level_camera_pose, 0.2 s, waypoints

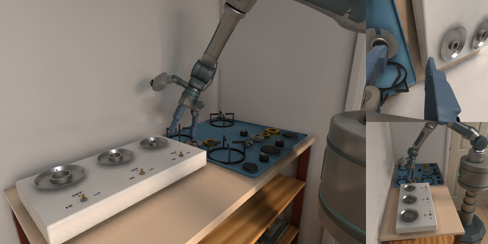R -44 289 883, -48 86 -19, -80 -51 -32, 79. Base. Camera 387, -1 28 96, 100 3 0
R489572471452586481420449468079 B500500500

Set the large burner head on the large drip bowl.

R491574473460591490412458477079
